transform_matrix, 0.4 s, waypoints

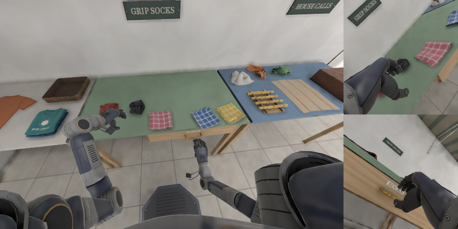R 411 -207 739, 87 0 -50, 50 0 87, 34, tips 15 22 124, 21 71 125, 4 71 125, -13 72 121, -28 74 109. L 502 233 954, 19 -8 -98, -90 38 -21, 52, tips 15 -13 124, 21 -81 126, 4 -80 125, -12 -81 122, -27 -83 109. Base. Camera 107 -9 1492, 61 -7 -79, -12 -99 0
right matrix: 0.004 0.501 0.866 0.411 1.000 -0.001 -0.004 -0.207 -0.001 0.866 -0.501 0.739; gripper: 0.034; thumb: 0.015 0.022 0.124; index: 0.021 0.071 0.125; middle: 0.004 0.071 0.125; ring: -0.013 0.072 0.121; little: -0.028 0.074 0.109
left matrix: -0.388 -0.901 0.193 0.502 -0.922 0.380 -0.080 0.233 -0.001 -0.209 -0.978 0.954; gripper: 0.052; thumb: 0.015 -0.013 0.124; index: 0.021 -0.081 0.126; middle: 0.004 -0.080 0.125; ring: -0.012 -0.081 0.122; little: -0.027 -0.083 0.109
base: 0.000 0.000 0.000

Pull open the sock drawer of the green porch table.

right matrix: -0.004 0.502 0.865 0.439 1.000 0.003 0.003 -0.207 -0.001 0.865 -0.502 0.727; gripper: 0.024; thumb: 0.015 0.030 0.123; index: 0.021 0.066 0.124; middle: 0.004 0.067 0.124; ring: -0.013 0.069 0.121; little: -0.028 0.071 0.109
left matrix: -0.389 -0.901 0.193 0.502 -0.921 0.381 -0.080 0.233 -0.002 -0.209 -0.978 0.954
